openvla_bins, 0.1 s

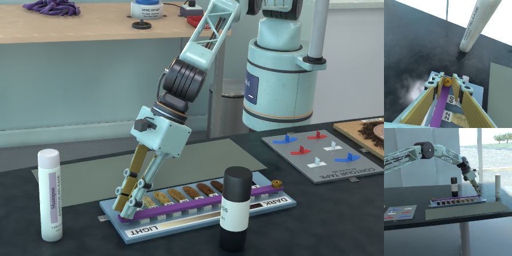R -162 190 1522, -43 90 8, -59 -35 73, 26. Camera 839, 5 -92 -39

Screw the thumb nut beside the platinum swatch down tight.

128 128 128 127 128 128 60
